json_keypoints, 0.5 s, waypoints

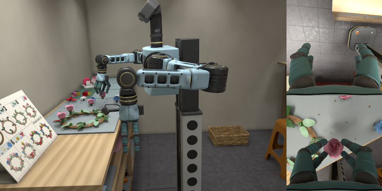R 401 -345 141, 9 -7 -99, -60 -80 0, 32, tips 19 -24 131, 19 24 131, -19 25 131, -19 -26 131. L 202 500 159, 0 0 -100, 0 -100 0, 112, tips 19 66 131, 19 -66 131, -19 -66 131, -19 66 131. Base. Camera 181 1267 513, -4 -97 -25, -100 5 -5
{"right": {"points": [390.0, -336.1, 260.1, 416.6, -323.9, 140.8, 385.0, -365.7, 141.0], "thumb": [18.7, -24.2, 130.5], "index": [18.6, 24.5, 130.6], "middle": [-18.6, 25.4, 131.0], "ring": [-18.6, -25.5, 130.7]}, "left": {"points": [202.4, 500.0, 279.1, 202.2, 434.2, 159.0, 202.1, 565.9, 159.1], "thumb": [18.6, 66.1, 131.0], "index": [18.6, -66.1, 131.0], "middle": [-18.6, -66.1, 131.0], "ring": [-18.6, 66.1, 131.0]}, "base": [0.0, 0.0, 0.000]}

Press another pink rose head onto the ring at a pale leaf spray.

{"right": {"points": [392.0, -201.1, 260.5, 413.2, -211.1, 141.3, 376.1, -218.0, 141.3], "thumb": [18.7, -22.4, 130.1], "index": [18.6, 21.4, 130.5], "middle": [-18.6, 20.4, 129.3], "ring": [-18.6, -20.6, 129.3]}, "left": {"points": [202.9, 500.6, 278.6, 202.7, 434.7, 158.7, 202.6, 566.4, 158.6]}, "base": [-0.1, -0.1, 0.000]}
